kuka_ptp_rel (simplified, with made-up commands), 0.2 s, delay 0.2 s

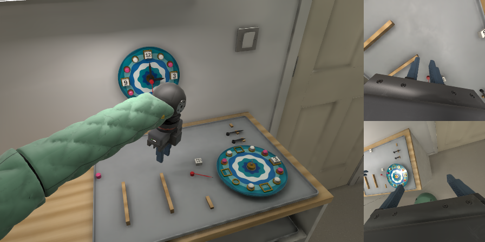R joints 7 103 17 121 106 -81 46, 596 -507 351, 36 10 -93, -17 -97 -17, 110. L joints 93 29 -94 95 -97 88 -83, 840 50 84, 14 8 -99, 51 -86 0, 25. Torso joints 604. Camera 329 244 583, 73 -38 -57, -47 -88 -2

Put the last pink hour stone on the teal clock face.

R: PTP_REL {A1 0.08, A2 -0.34, A3 -0.22, A4 0.15, A5 -0.34, A6 -0.01, A7 0.06}
L: PTP_REL {A1 -1.49, A2 2.09, A3 1.41, A4 -3.03, A5 1.12, A6 0.95, A7 6.54}
SET_torso({t1 3.0})
